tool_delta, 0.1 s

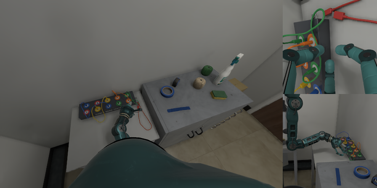R -93 671 379, 2 74 67, -32 64 -70, 25, tips 0 -21 152, 18 10 152, -18 11 153. Base. Camera 740, 0 79 61, 100 0 0

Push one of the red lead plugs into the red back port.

R540493505507506486500t500500500i500500500m500501500 B500500500
